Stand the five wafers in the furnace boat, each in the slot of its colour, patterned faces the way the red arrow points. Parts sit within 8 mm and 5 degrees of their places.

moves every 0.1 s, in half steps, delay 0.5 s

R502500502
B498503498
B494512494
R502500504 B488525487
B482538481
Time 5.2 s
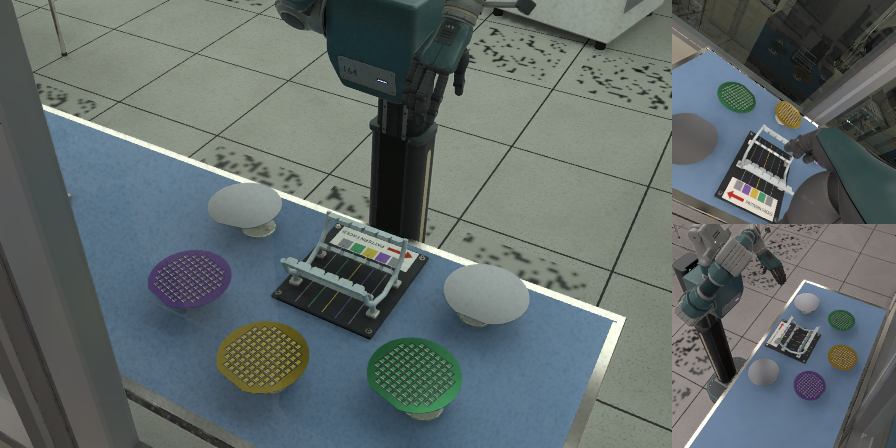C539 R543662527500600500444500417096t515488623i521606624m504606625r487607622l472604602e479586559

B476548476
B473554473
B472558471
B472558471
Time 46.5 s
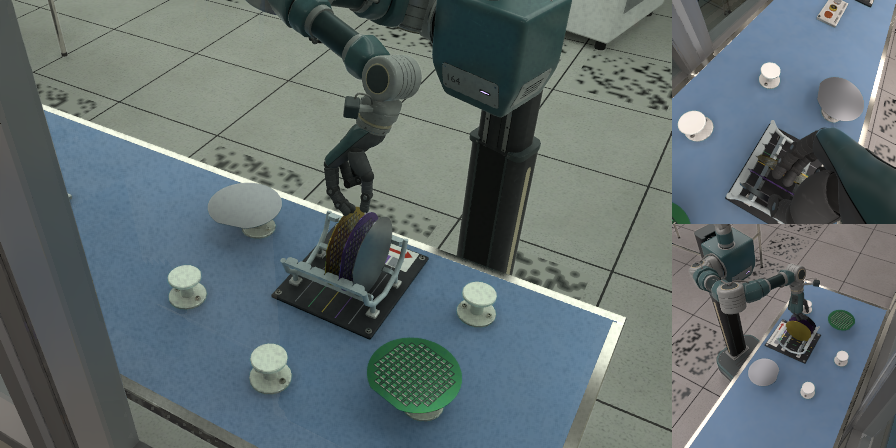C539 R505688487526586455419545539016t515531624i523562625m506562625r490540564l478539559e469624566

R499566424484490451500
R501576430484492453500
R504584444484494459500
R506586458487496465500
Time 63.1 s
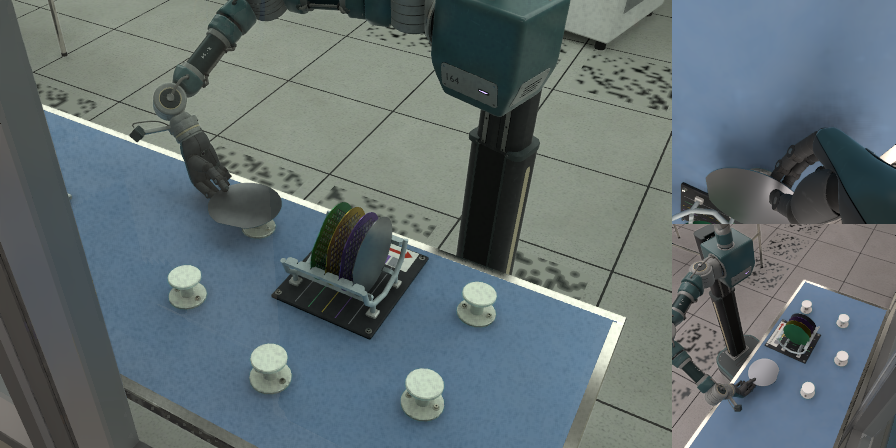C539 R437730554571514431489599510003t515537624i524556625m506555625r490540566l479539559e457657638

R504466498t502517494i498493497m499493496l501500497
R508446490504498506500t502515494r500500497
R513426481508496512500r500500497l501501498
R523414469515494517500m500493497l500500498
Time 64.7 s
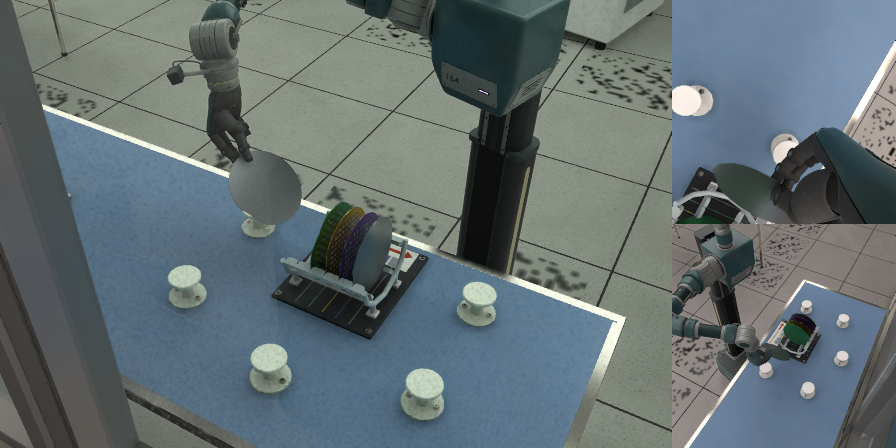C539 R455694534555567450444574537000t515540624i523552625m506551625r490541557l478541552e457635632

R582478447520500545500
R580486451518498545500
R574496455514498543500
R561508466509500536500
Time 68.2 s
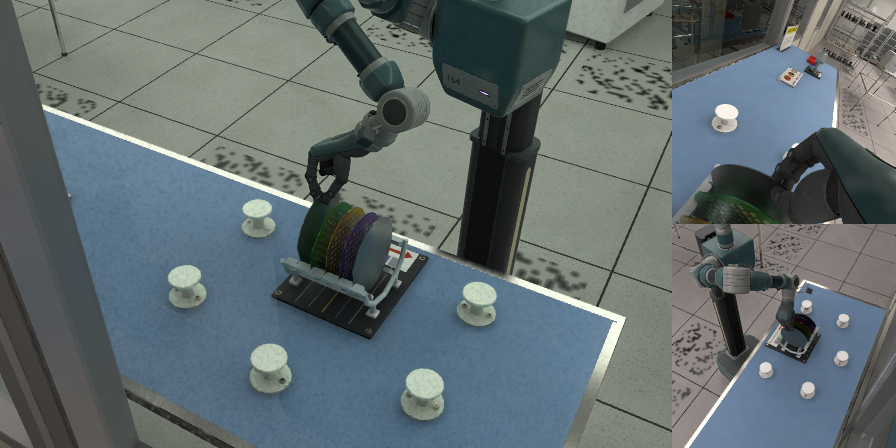C539 R491698508483597480411494545000t515540623i523552625m506551625r490543556l479539553e480611561

hold
hold
R504500500t500507498i499497499m500497499l500499501
R504500502t500499500i500499500m500499500l500500501
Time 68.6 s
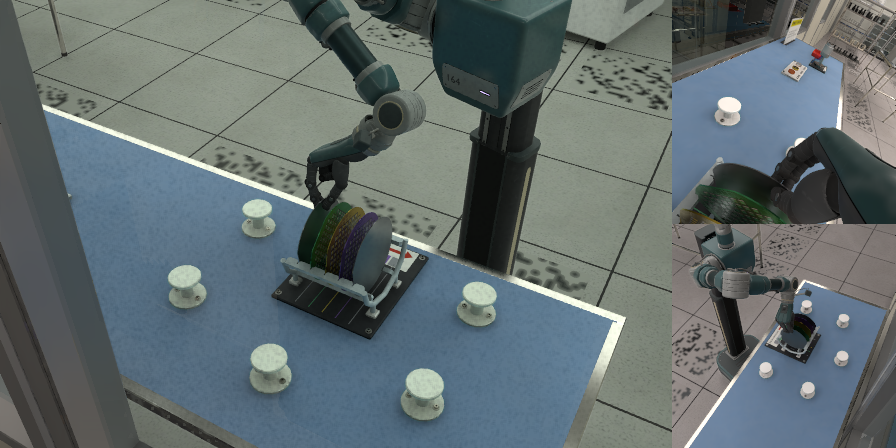C539 R491701508486597479410497544000t515540623i523552625m506551625r490543556l479539553e477614561

Ri500501500m500501500l500501500
R502500502t500499500i500502500m500502500l500501500
R502498502t500499500i500503500m500503500
R502492502t500498500i500503500m500503500
R504474504t500491500i500509500m500511500r500498503l500500502
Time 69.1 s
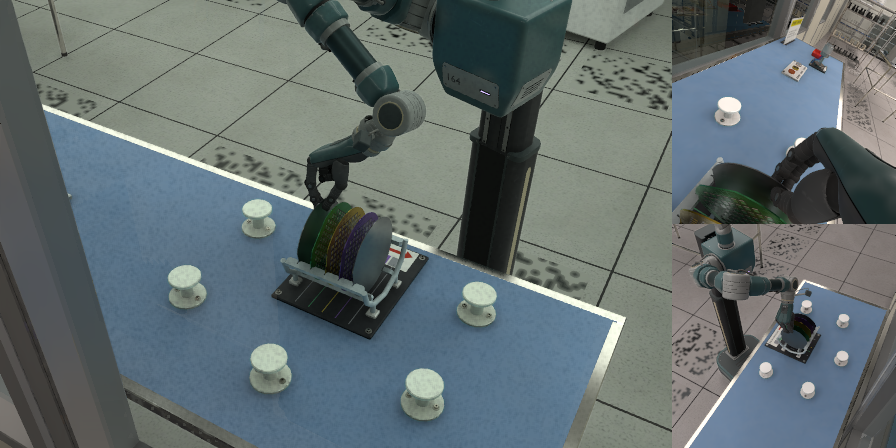C539 R491701508486597479410497544000t515540624i523553625m507551625r490543556l479539553e477615561

R506454506t500486500i500514500m500515500r500497504l500500503
R508430508t500489500r500498506
R508418508i501507500
R506410506l500500502
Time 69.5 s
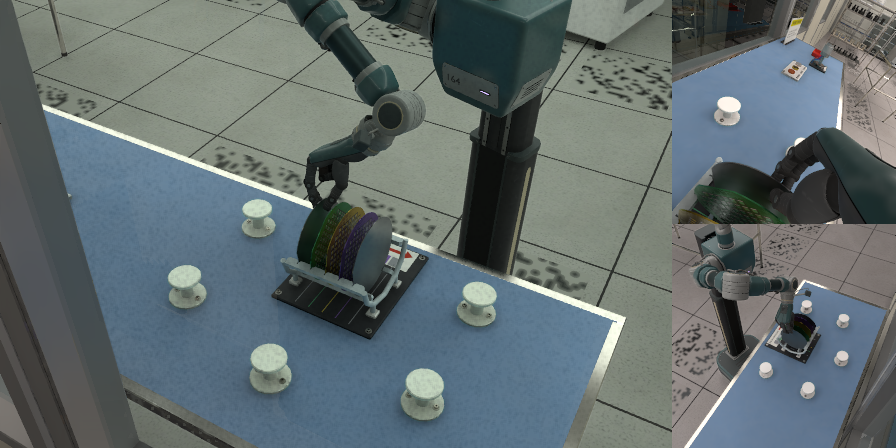C539 R491701509486597479410497544002t515538624i523555625m507554625r490543556l478540553e477615562

R506414502m500501500r500500502
R504426500r500500502
R504444502r500500502l501500502
R504468500r500500502
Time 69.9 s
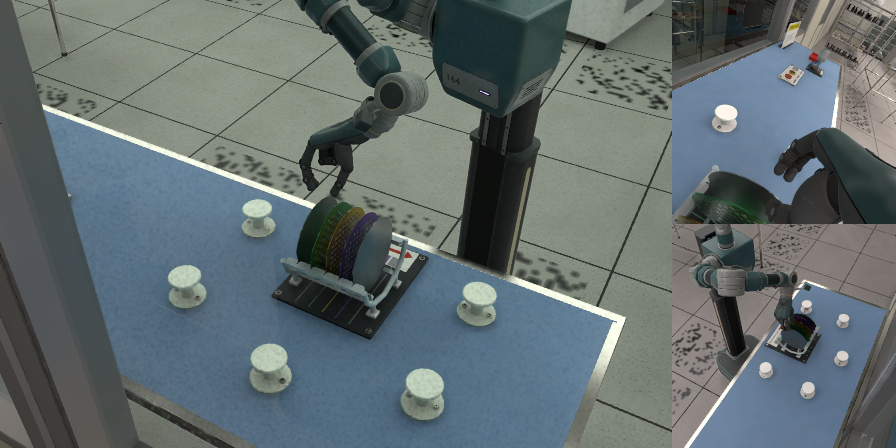C539 R491691510486597479410497544028t515525624i523568625m507568625r490540561l478540556e477610565

Rr500500502
Rl500499501
hold
hold
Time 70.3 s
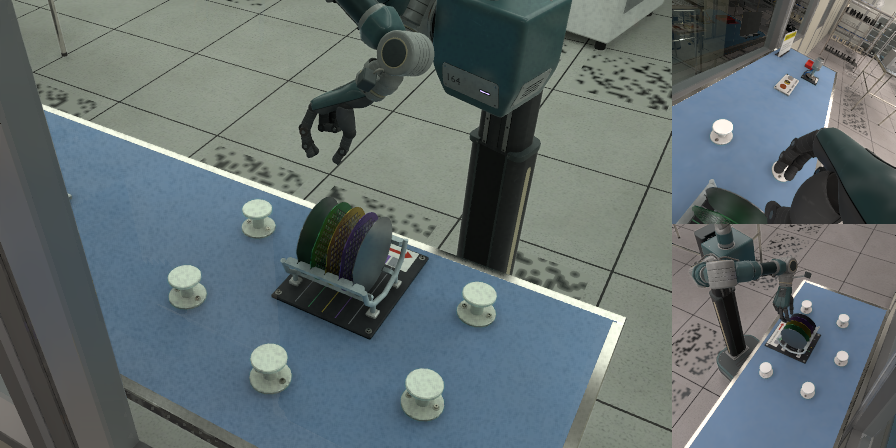C539 R492675510486597479410497544031t515524624i524570625m507570625r490540564l478540557e478602572

hold
hold
hold
hold
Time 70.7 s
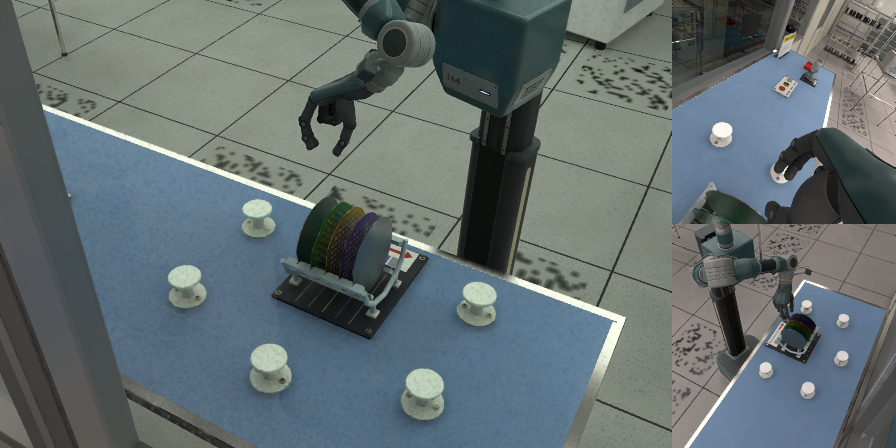C539 R492672510486597479410497544031t515524624i524570625m507570625r490540566l479539559e479601573

hold
hold
hold
hold
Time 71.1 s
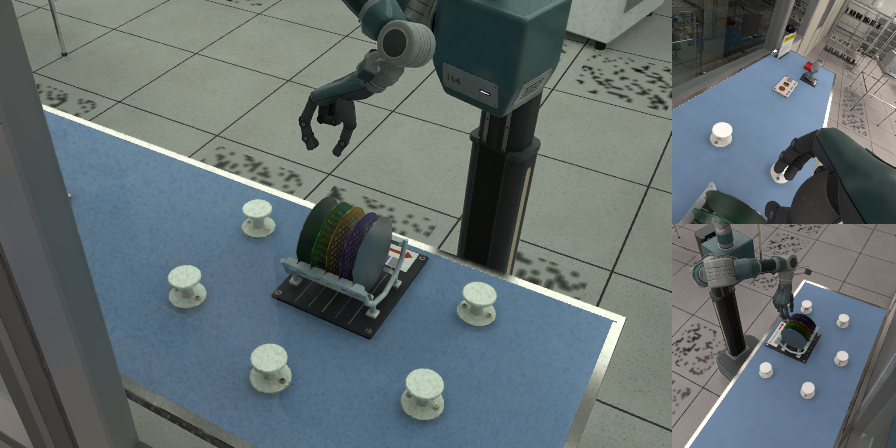C539 R492672510486597479410497544031t515524624i524570625m507570625r490540566l478539560e479601573

hold
hold
hold
hold
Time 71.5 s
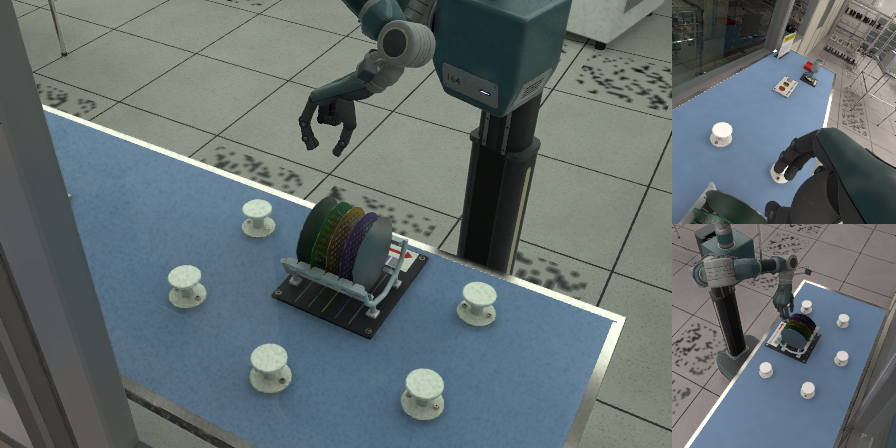C539 R492672510486597479410497544031t515524624i524570625m507570625r490540566l478539560e479601573

done
